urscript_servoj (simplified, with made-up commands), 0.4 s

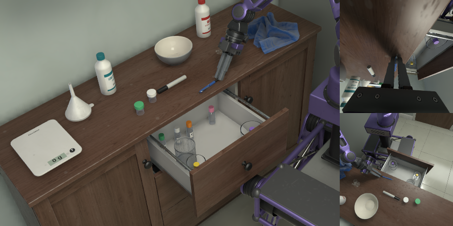R joints 137 54 52 112 -11 31 -86, 101 -460 229, 56 -4 -83, 7 100 0, 8. Torso joints 33. Camera 1213 489 1372, -50 -56 -66, -68 73 -11
servoj([2.3915, 0.9467, 0.9010, 1.9609, -0.1933, 0.5429, -1.4951])
rq_move(230)
set_torso([0.033])

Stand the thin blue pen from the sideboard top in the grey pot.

servoj([2.4484, 0.8449, 1.0280, 2.0484, -0.1868, 0.4953, -1.5391])
rq_move(240)
